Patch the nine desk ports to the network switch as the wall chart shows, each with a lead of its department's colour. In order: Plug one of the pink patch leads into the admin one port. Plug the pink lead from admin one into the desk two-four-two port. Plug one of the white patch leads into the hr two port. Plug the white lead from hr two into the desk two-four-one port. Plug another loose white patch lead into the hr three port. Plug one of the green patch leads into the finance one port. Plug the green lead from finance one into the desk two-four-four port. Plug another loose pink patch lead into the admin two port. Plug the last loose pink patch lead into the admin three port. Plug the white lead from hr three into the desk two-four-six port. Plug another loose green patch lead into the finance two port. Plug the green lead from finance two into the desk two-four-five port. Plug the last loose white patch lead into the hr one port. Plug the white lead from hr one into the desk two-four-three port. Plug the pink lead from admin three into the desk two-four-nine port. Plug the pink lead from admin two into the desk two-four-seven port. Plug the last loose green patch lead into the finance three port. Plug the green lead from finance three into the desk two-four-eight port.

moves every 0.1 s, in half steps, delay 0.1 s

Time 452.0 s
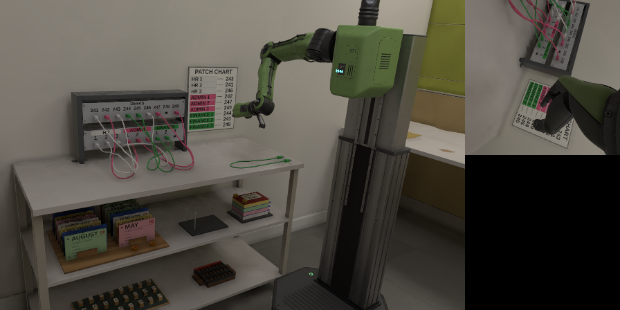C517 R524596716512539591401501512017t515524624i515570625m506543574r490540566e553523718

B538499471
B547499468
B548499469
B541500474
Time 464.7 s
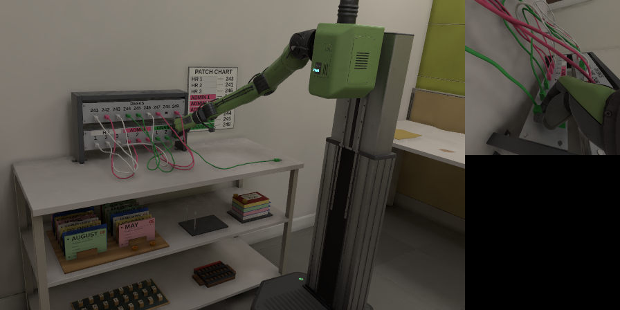C517 R445626724457567560417497444002t519534624i516558625m507545562r490543556e545555701

hold
hold
R498504508501502497500t500526489i505473487
R501504495t500509497i501490497
R501504495501502497500t500499500i500501500
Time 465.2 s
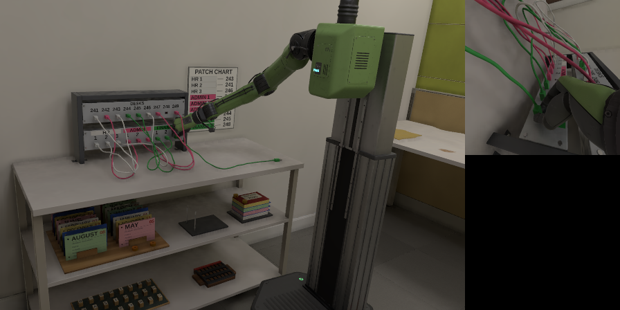C517 R445626724458568560417498444003t519533624i516558625m507545562r490543556e546554702

R502502496t501498500i500502500
Rt501498500i500503500
R501502497500500500500t501496500i500503500
R499500498t499495500i500506499m500499505r500498504
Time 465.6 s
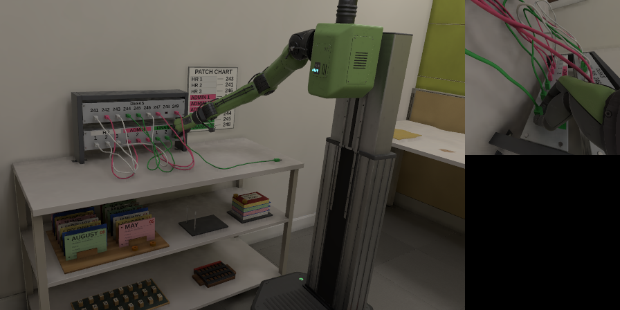C517 R445627723459568561416499445007t519531624i516561626m507545562r490543556e546554702

Rt497497500i499504499m500499504r500499505
Ri499503500m500499507r500499505
R502496499t498497500i500504500m500500504r500499505
R510486497498500497500t499497500i500503500r500499505
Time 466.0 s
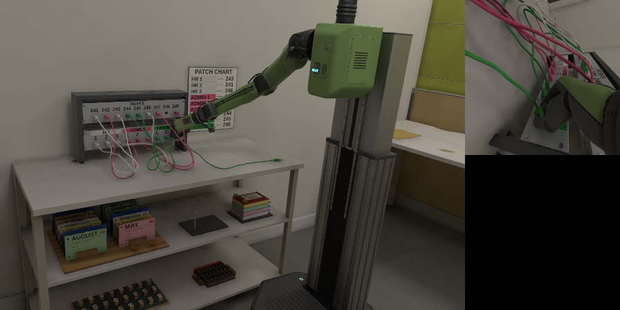C517 R445627723459568561417498445013t516527624i515567625m507543568r490542561e546554702

R524474493498502492500m500500502
R541470495499502487500t499499500m500500502
R556472501502506483500m500500502
R570480506506514478500m500500502
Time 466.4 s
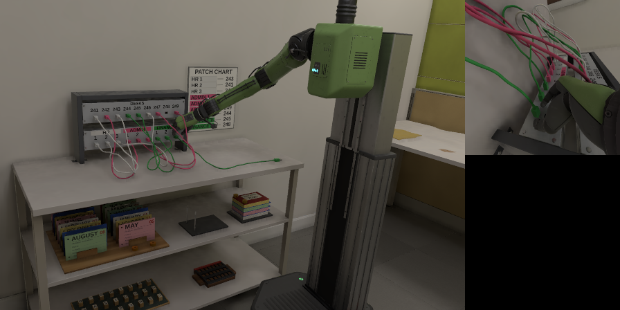C517 R450623722463570561416502446017t516524624i515569625m507543571r490541566e548545708

R580488507509522479500m500500502
R586500502508534486500m500500502
R593508493506544494500
R601514491504550502500
